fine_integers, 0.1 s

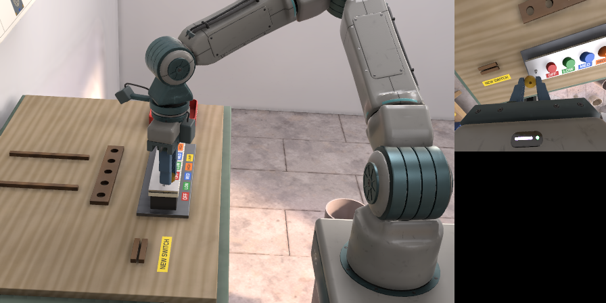R 443 -186 977, 0 1 -100, -23 -97 -1, 23. Base. Camera 378 915 1661, -3 -87 -50, -100 1 5
44261,-18613,97750,-31134,3646,-12,2308,0,0,0

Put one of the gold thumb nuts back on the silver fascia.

43919,-19973,97601,-31282,2597,-34,0,0,0,4
